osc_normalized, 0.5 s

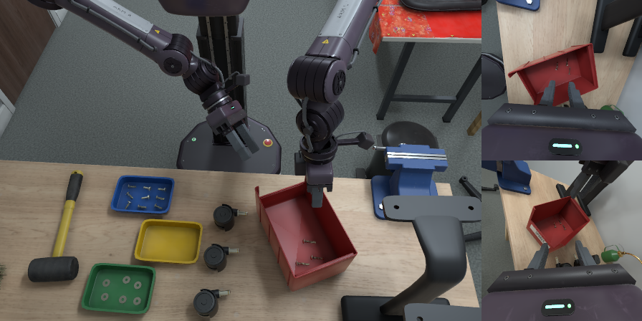R 535 158 189, 61 58 -54, 76 -25 60, 54. L 652 310 205, 22 8 -97, 97 3 22, 26. Camera 1050 213 936, -54 -8 -83, -9 100 -4

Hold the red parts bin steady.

[0.069, 0.049, -0.062, 0.444, 0.069, -0.333, 0.15, 0.000, 0.000, 0.000, 0.000, 0.000, 0.000, 0.53]
